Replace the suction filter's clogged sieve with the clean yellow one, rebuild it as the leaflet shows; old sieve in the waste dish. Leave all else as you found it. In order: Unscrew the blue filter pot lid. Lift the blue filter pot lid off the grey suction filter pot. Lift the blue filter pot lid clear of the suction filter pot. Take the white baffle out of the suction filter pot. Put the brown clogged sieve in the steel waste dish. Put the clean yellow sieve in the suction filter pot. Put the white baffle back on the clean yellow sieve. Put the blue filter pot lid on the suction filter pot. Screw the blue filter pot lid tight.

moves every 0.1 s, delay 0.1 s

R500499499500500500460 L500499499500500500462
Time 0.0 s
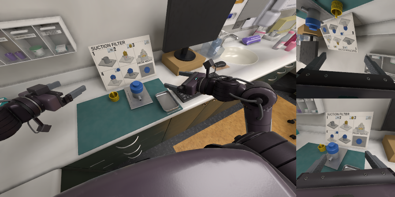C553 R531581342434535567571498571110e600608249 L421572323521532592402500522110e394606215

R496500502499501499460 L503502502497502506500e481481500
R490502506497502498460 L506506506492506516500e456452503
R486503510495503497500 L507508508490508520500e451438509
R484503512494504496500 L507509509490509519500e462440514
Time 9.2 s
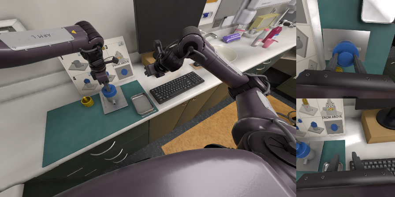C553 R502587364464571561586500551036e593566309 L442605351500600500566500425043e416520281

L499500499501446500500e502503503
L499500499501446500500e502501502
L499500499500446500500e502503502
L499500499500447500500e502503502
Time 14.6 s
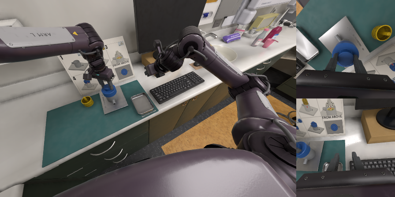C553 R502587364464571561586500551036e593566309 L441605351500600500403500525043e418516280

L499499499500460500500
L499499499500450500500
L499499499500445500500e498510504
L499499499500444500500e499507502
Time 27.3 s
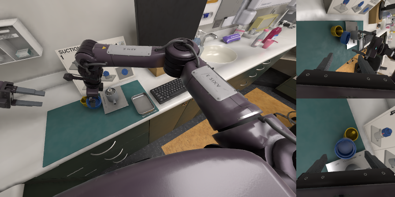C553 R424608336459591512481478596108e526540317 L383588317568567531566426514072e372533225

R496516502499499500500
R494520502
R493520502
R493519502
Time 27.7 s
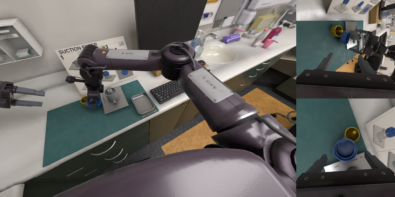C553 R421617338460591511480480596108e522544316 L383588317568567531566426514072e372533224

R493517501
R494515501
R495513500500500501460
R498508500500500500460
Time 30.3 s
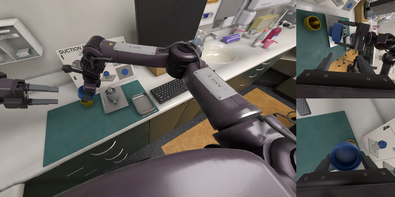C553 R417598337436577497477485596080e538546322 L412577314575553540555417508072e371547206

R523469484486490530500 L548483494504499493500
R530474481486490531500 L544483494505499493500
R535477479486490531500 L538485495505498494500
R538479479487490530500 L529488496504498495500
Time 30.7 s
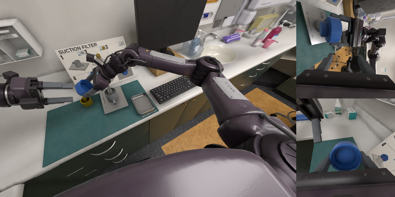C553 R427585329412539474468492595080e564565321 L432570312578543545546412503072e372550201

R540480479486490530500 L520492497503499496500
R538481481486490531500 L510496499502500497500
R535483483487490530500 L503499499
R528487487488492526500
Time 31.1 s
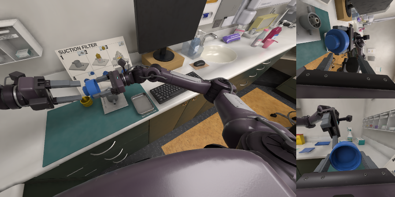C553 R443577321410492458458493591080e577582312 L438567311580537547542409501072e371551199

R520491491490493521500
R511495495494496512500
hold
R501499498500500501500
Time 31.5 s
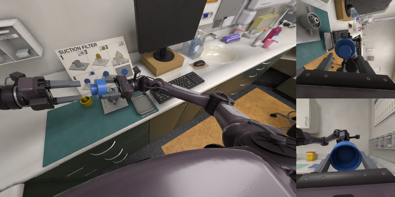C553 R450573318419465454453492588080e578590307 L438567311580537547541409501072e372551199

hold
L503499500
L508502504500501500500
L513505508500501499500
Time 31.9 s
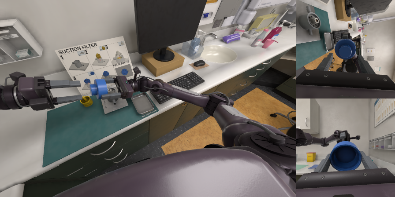C553 R450573318419465453453492588080e578590307 L439568312580537547541409501072e371550201

L516506510500501499500
L517506510500501499486
L516505508
R502499499 L513505506500500500460e498490512
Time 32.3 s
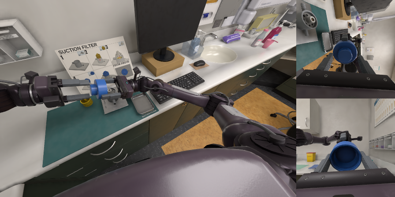C553 R450573318419465453453492588080e578590307 L446571316582536546540408500072e370547207

L509502502500500500460
L504499500501499501460
L502500499500499500460
L502499499500500500460
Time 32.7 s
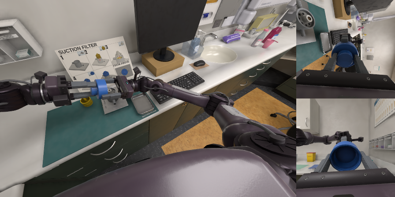C553 R450573318419465453453492588080e578590307 L448572317581536546541409500043e370545209

L502498500500501500490
L502498499501500500490
L502499499501500500490
hold
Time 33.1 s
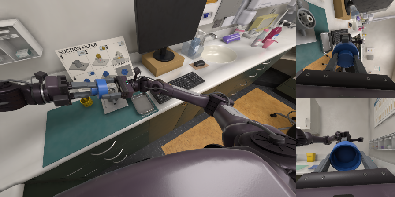C553 R450573318419465453453492588080e578590307 L448572317581536546541409500043e370545209

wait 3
L502498499
hold
hold
R501500499500500500526
hold
hold
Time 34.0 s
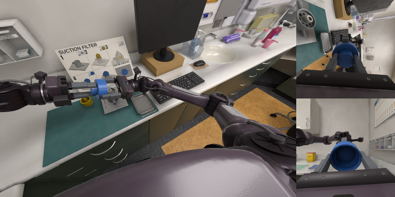C553 R450573318419465453453492588082e578590307 L448572317581536546541409500043e370545209

hold
hold
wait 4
R501499499
L498498497
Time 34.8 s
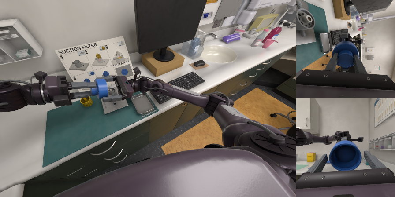C553 R450573318419465453453492588106e578590307 L448572317581536546540409500043e370545209

L492495494
L486492490
L479489486
L479489485
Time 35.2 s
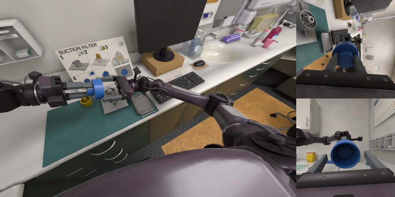C553 R450573318419465453453492588106e577590307 L441569313581536546540409500043e371549203

L484491489
L491495493
L497497497
hold
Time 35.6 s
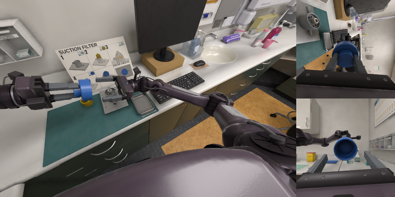C553 R450573318419465453453492588106e578590307 L436566311581536546540409500043e372551199

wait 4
R501499499
hold
hold
L491503499501496508500
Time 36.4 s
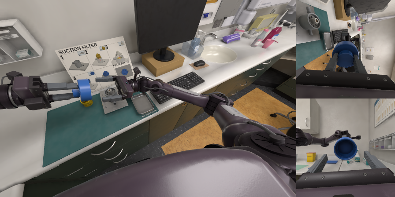C553 R450573318419465453453492588106e577590307 L436566311581536546540409500043e372551199

L478507498502491516500
R501499498 L464509496502488523500
R501499499500500499460 L452512494502487528500
R500502503499505493460 L444514493501487530500
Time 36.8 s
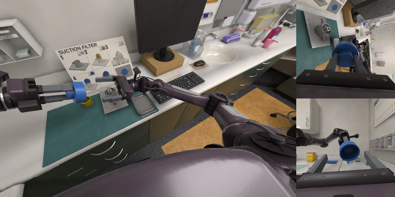C553 R450573318419465453453492588106e577590307 L421571310558556559567426506043e373554195

R498505508498510486460 L440514493500487530500
R498507510498514481500 L440513492499488531500
R498508511497517477460 L440514491498488532500e500501502
R499509512496519476460 L441517491496488531500e499501503
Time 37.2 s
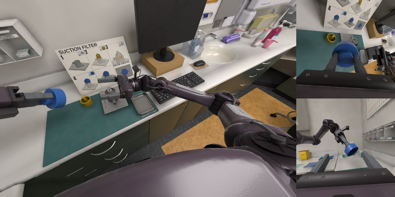C553 R448576323405488472471506596073e585585306 L394578307516574566590463520043e374555193

R499511513497520477463 L443520491495488531500
R499512516497521477500 L448524491494488531500
R500512518496522478500 L455526491493488530500
R501512518496522479500 L467521493493490526500
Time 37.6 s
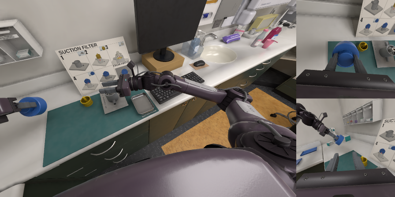C553 R448582330402521503506517598036e588578309 L371588303470576558592507538043e373554195

R501513518497522479500 L479514495494492521500
R502511516497523479500 L490506497497495512500
R504509514497524479500 L498502499
R505507512498525480500
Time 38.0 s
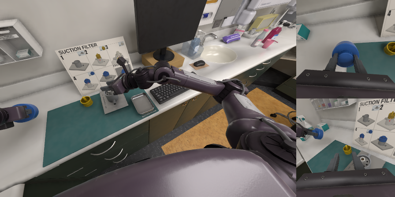C553 R448587337420550532544514589036e577571316 L364592302451571551586527544043e372551198

R505506510499525482500
R505505509499522484500
R504505509500517487500e456465510
R500509509500510492500e474470505
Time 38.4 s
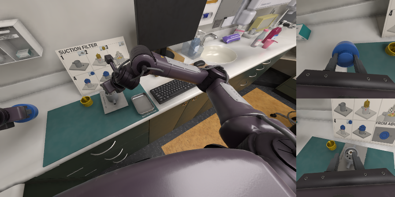C553 R450590341447566553571501570036e557559323 L365592302452571551586527544043e372551198

R496513510e490486502
R490520512e494500500
R487524516
R487522513
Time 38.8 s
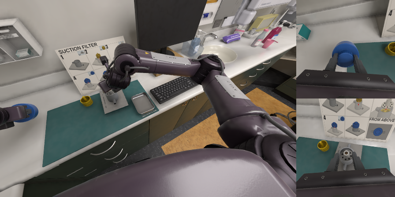C553 R445598348451568554574499567036e553556323 L365592302452571551586527544043e372551199

R491516508
R496507504
hold
hold
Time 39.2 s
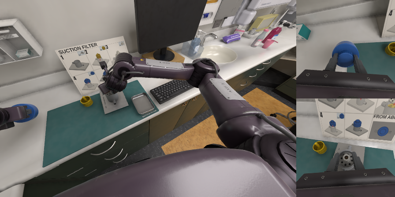C553 R443602350451568554574499568036e552558323 L365592302452571551586527544043e372551198

hold
R500505501
R498511504
R497514504
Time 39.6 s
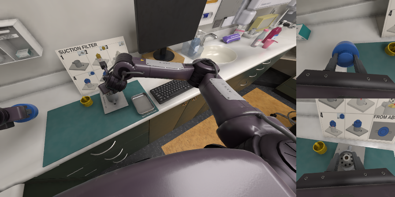C553 R442605351451568554574500568036e552559323 L365592302452571551586527544043e372551198

R498515503
R500514501
R502511499
R502505499
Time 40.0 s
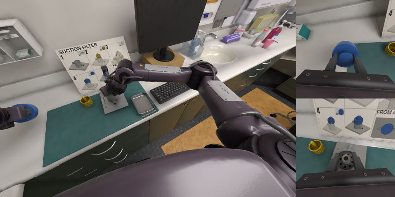C553 R441611352451568554574500568036e552562323 L365592302452571551586527544043e372551198

R501501499
hold
R501499499500500500464
R502500499
hold
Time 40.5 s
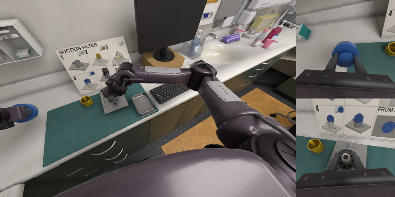C553 R441612352451568554574499568036e552562323 L365592302452571551586527544043e372551198

hold
hold
hold
hold
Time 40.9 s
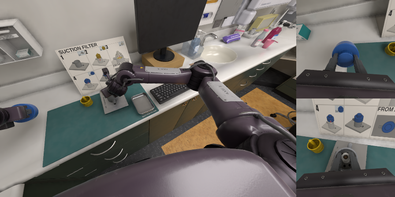C553 R441612352451568554574499568021e552562323 L365592302452571551586527544043e372551198

hold
R501491499
R501482499
R501474499
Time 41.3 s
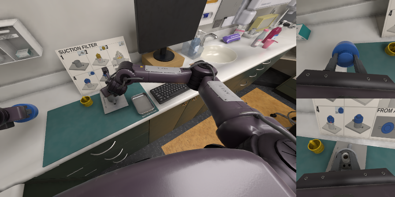C553 R441608352451568554574500568021e552561323 L365592302452571551586527544043e372551198

R502471500500501500500
R506474503500502500500
R512480508500503500500
R524489516500506500500
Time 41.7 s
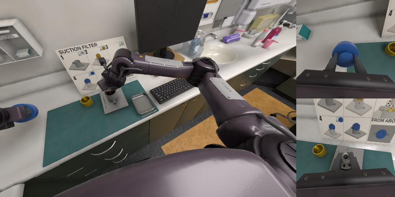C553 R445597355453568556576500565021e552557323 L365592302452571551586527544043e372551198

R534497524500509500500
R538507528500510500500
R537515527500510500500
R533525522501507500500
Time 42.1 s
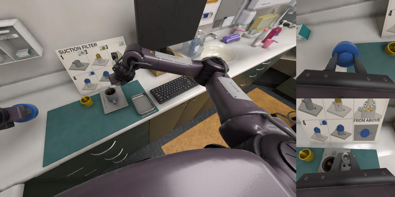C553 R459600365461568561584500554021e561558323 L365592302452571551586527544043e372551198

R527534518501504500500
R521538514
R517537511500501501500
R512530507
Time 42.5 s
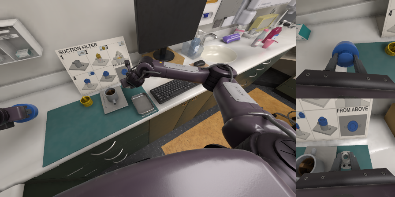C553 R469618372463568563586500551021e571564320 L365592302452571551586527544043e372551198

R508520504
R505509502
hold
hold
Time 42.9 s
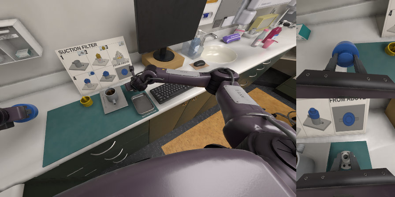C553 R470622373463568563586500551021e573566319 L365592302452571551586527544043e372551198

hold
R502506499
R502513499
R502513499
R502509499500500500522
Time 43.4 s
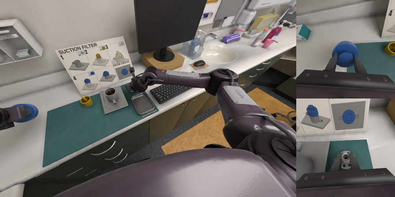C553 R470626373463568563586500551021e573567319 L365592302452571551586527544043e372551198

R502506499
hold
hold
hold
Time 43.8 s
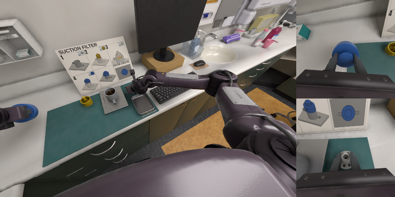C553 R470628373463568563586500551043e573568319 L365592302452571551586527544043e372551198

hold
hold
hold
R501492499
R501484499e498493502
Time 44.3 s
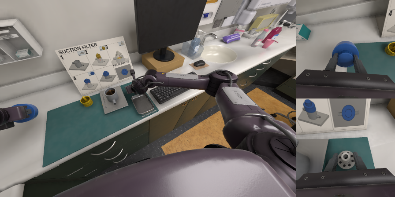C553 R470626373463568563586500551043e573567319 L365592302452571551586527544043e372551198

R499476498e497488504
R495471495500499500500e494489504
R488470488500496500500
R481472482499495499483
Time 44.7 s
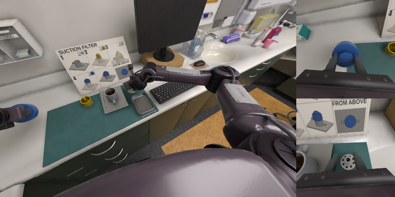C553 R467616371461568562585500553043e571563320 L365592302452571551586527544043e372551198

R475475476498494499500
R469475472498492499500
R468476471499492498500
R469477471499492499500
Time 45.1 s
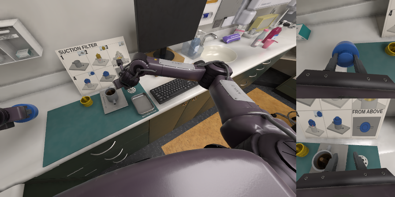C553 R454605360456570556578499562034e560559323 L365592302452571551586527544043e372551198

R473486474498494499500
R478496479499496499500
R484504485
R491507490500499500500
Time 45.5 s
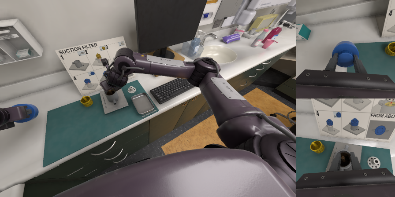C553 R444602351454572552574499567026e551558323 L365592302452571551586527544043e372551198

R497505495
R501501498
hold
hold
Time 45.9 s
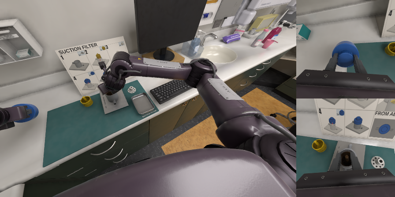C553 R443604350453572552574499567026e550558323 L365592302452571551586527544043e372551198

R499504502
R497510505
R497514505
R499514504
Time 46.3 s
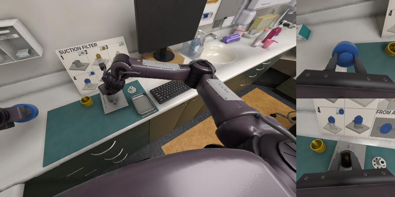C553 R441608352453572552574499567026e549560323 L365592302452571551586527544043e372551198

R501514502
R501511500
R501506499
hold
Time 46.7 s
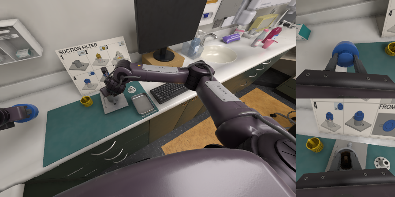C553 R441613352453572552574499567026e550562323 L365592302452571551586527544043e372551198

hold
R502499499500500501473
hold
R501500499500500500500
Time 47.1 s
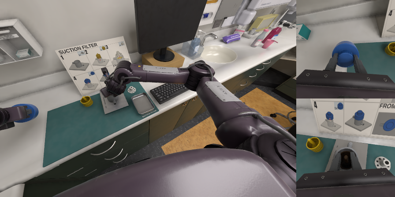C553 R441613352453571552574500567026e550562323 L365592302452571551586527544043e372551198

hold
hold
hold
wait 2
R502490500
